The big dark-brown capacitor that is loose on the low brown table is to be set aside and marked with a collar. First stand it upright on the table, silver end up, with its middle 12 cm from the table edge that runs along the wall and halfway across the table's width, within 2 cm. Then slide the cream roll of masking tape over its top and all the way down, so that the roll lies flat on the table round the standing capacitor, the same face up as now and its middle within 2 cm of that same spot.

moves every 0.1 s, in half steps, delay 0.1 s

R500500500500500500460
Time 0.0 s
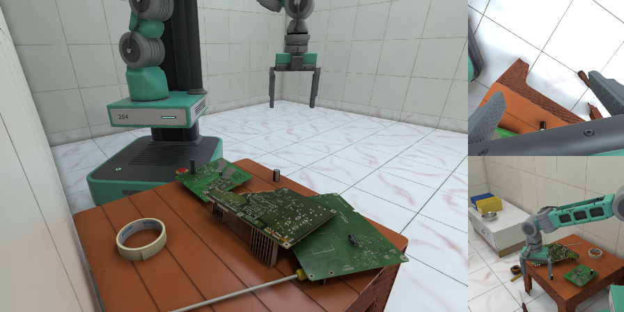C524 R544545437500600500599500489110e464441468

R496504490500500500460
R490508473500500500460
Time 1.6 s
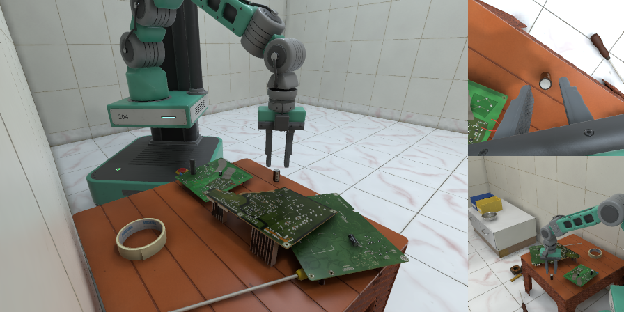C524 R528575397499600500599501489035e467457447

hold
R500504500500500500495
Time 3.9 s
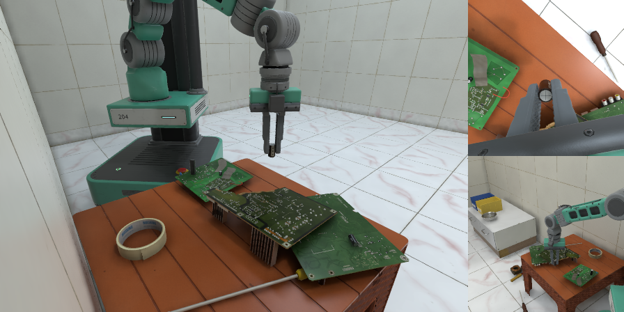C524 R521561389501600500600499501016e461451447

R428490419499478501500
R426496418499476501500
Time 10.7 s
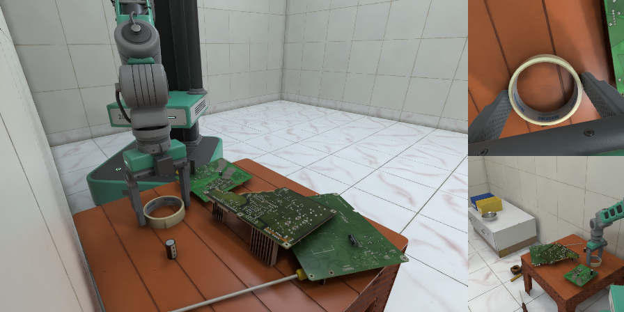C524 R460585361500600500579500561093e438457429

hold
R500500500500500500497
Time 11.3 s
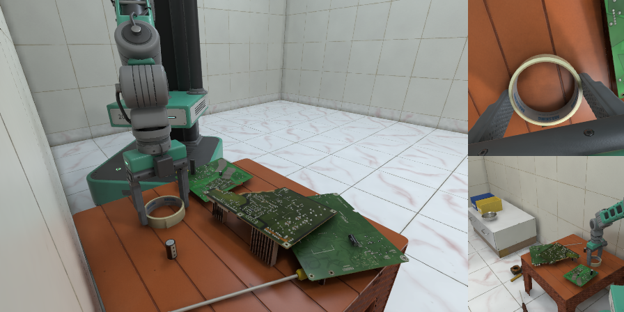C524 R460585361500600500579500561085e438457429

hold
hold
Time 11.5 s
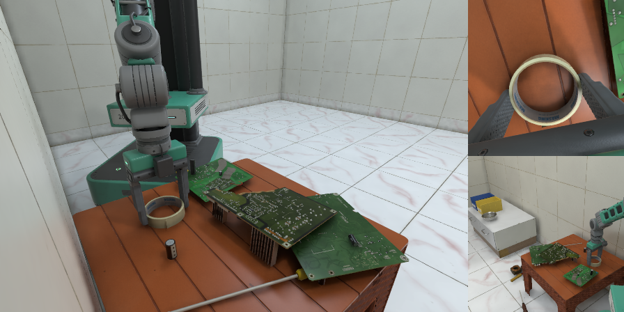C524 R460585361500600500579500561083e438457429

R499500501500500500497
hold
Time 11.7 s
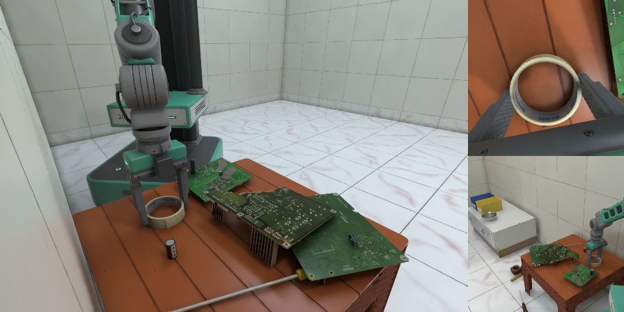C524 R460585361500600500579500561082e438457429

hold
hold
R500482500500500500497
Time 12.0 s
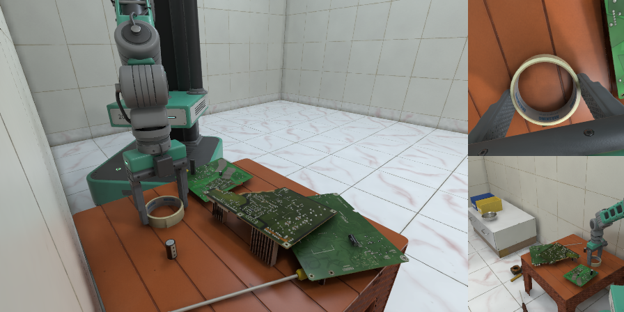C524 R460585361500600500579500561081e438457429

R501462496500500500496
R505442483500500500508
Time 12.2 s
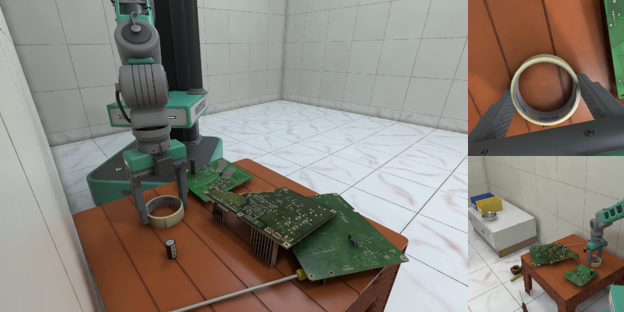C524 R460584361500600500579500561080e438456429

R514438466
R524450437500500500508
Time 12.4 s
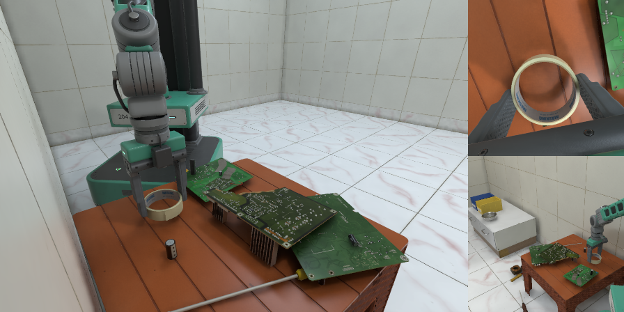C524 R461578359500600500579500561078e437454430

R532476415
R535498403
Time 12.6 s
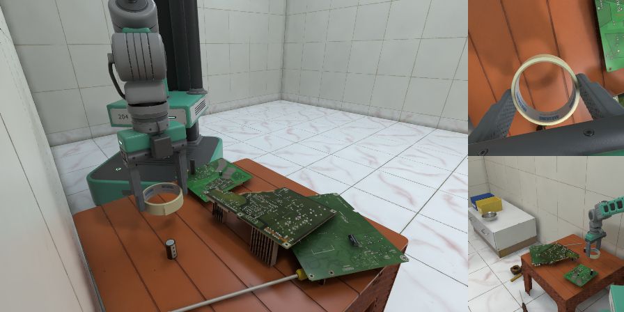C524 R463572353500600500579500561078e438455429

R534506405
R527508426
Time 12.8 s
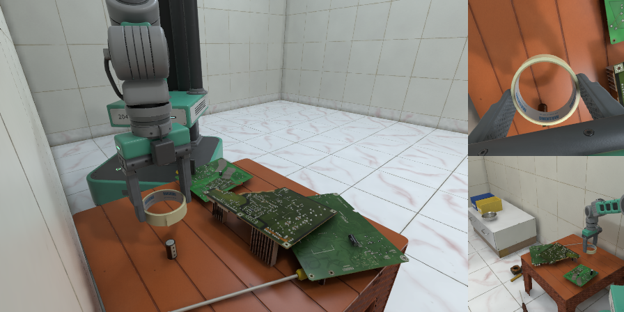C524 R467571343500600501579500561079e440464423

R519506449
R511502474
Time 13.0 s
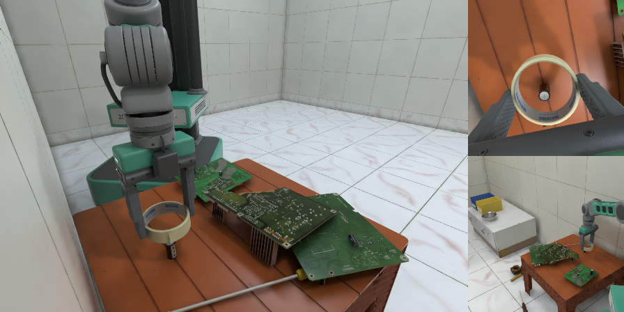C524 R470572335500600501579500561079e442473418

hold
R501500499
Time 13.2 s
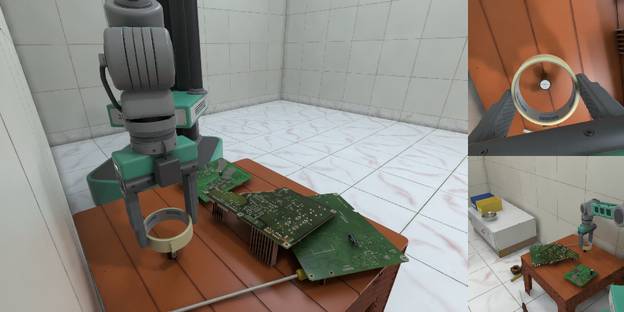C524 R471573332500600500579500561078e443477416

hold
hold
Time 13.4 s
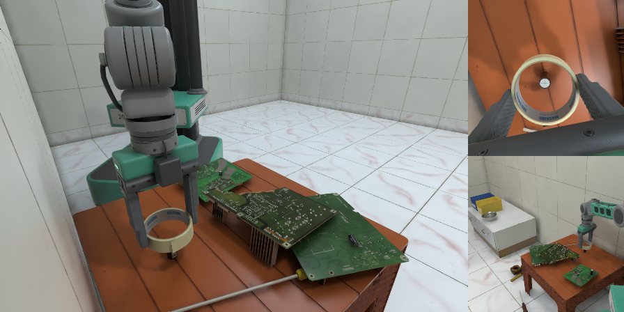C524 R471573332500600500579500561078e443477416

R499510499
R499524499
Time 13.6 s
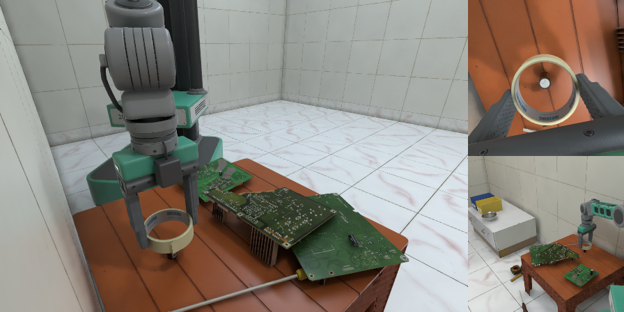C524 R471573332500600500579500561078e443477416

R499540499
R499546499
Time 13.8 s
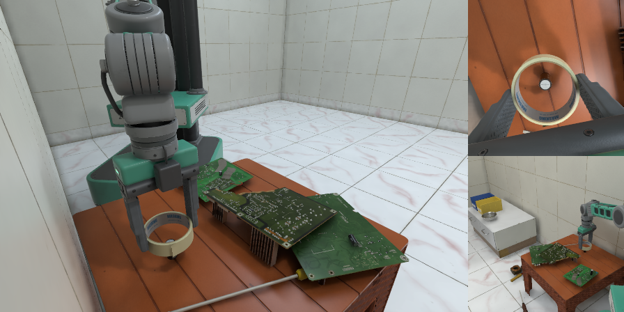C524 R471575332500600500579500561078e443479416

R499546501
R500532500
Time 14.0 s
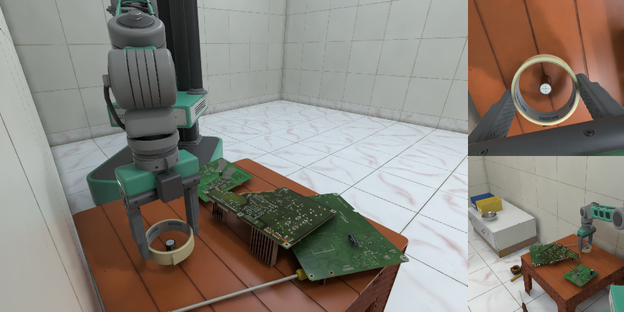C524 R471580331500600500579500561078e443481415

R501516499
R501508499500500500521
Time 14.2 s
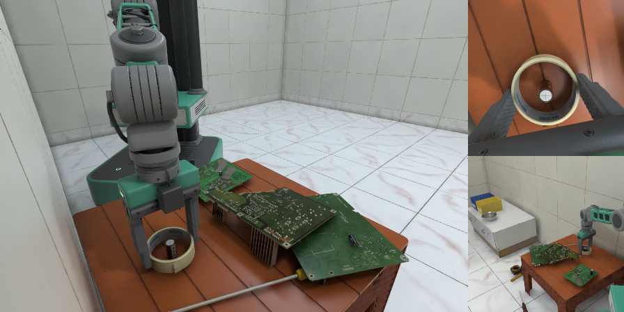C524 R471584332500600500579500561078e443483414

R500502500
hold
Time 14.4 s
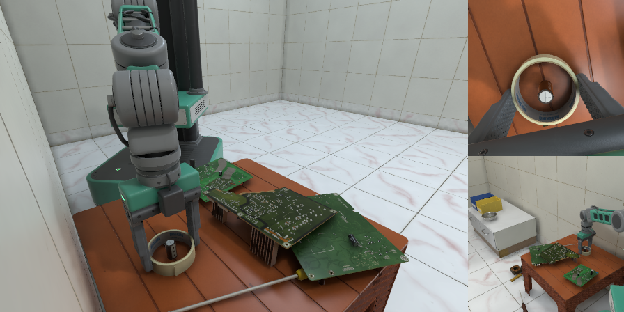C524 R471585331500600500579500561078e443484414

hold
hold
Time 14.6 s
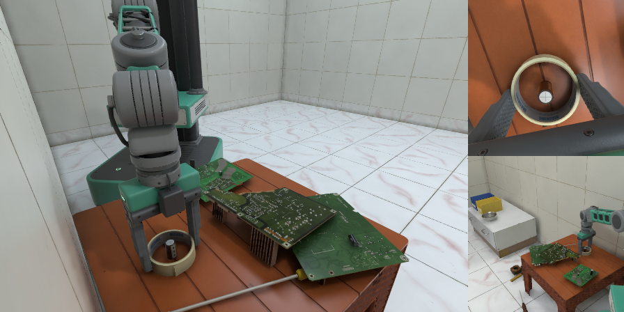C524 R471585331500600500579500561084e443484414

hold
hold
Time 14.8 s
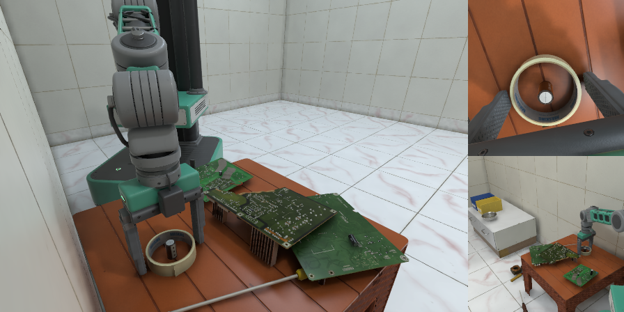C524 R471585331500600500579500561099e443484414

hold
R500486500
R500468500
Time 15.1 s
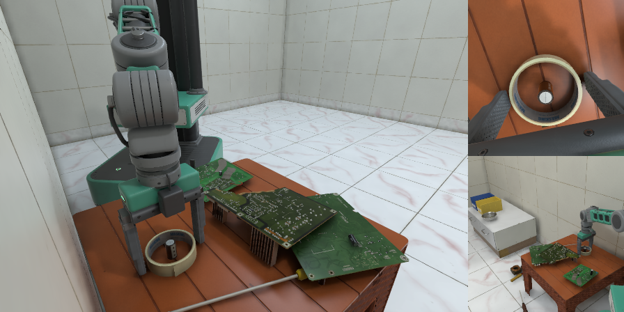C524 R471585331500600500579500561099e443484414

R500444500
R500426500
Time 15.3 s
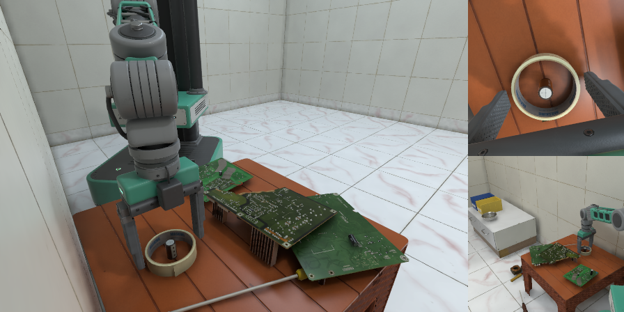C524 R471580331500600500579500561099e443482415

R500416500
R500418500
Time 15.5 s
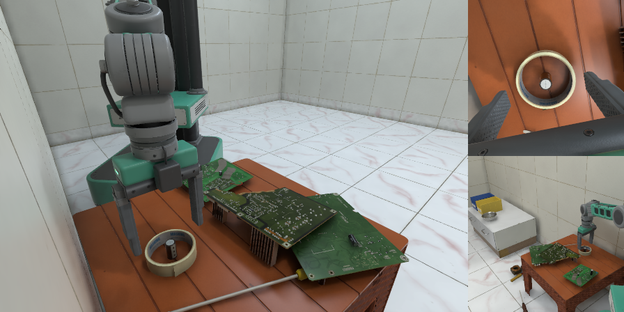C524 R471572331500600500579500561099e443478416

R500436500
R500458500
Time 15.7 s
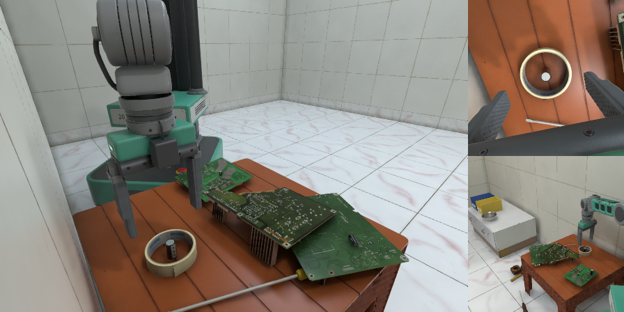C524 R471564331500600500579500561099e442474417

R500480500
R500492500
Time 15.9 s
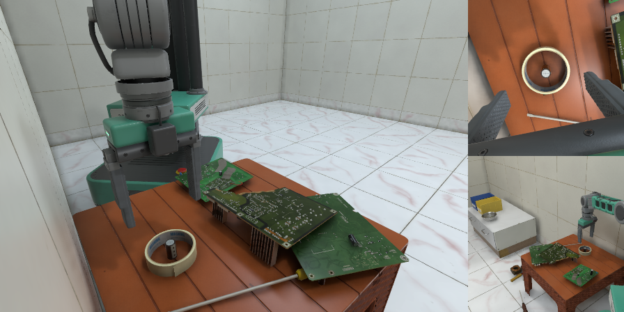C524 R471560331500600500579500561099e442472418

hold
hold
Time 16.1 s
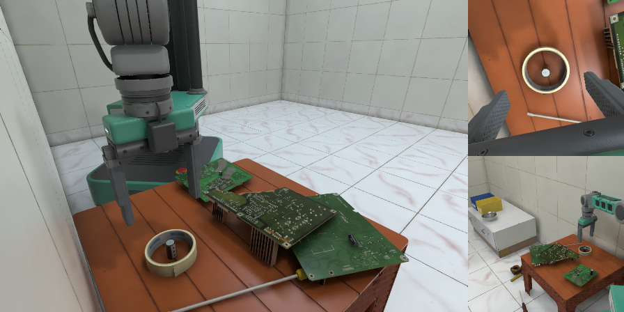C524 R471560331500600500579500561099e442472418

hold
hold
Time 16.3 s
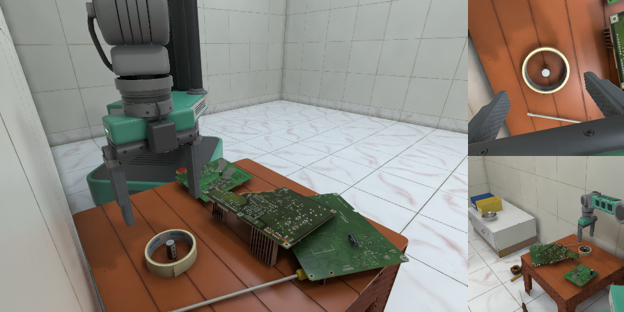C524 R471560331500600500579500561099e442472418

hold
hold
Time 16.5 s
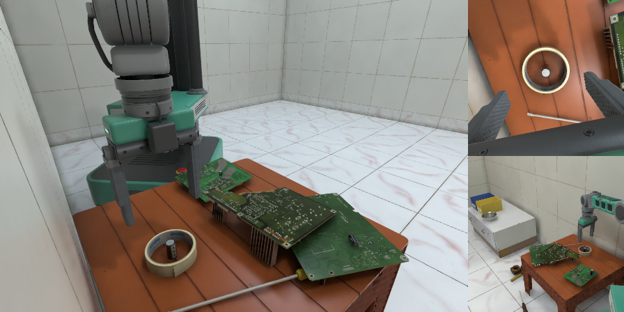C524 R471560331500600500579500561099e442472418

hold
hold
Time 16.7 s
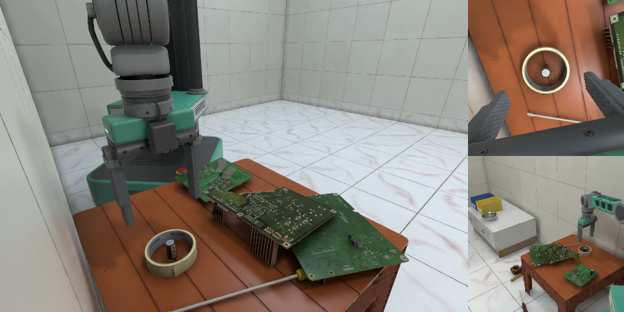C524 R471560331500600500579500561099e442472418

done
